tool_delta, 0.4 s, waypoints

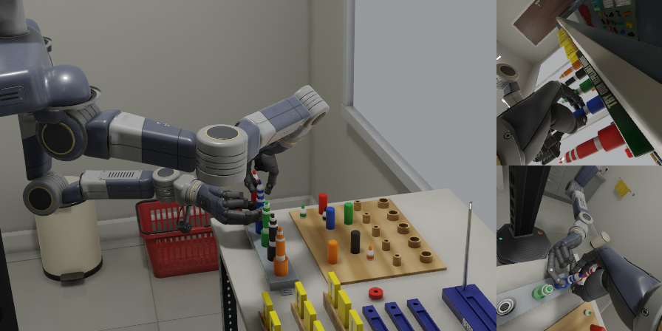R -1 778 1621, 0 100 1, -82 -1 57, 19, tips 15 30 124, 24 64 125, 6 64 125, -10 41 66, -21 39 59. L -7 835 1623, 100 5 8, -8 0 100, 12, tips 15 -33 124, 23 -61 125, 7 -61 125, -10 -43 56, -22 -41 51. Base. Camera 905, -2 41 91, 100 4 0

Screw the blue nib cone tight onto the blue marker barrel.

R499502500500501464501t500500500i500499500m500500500r500500500l500500500 L500500500500500500488t502482494i499510497m499509496r500501500l501500500 B500500500
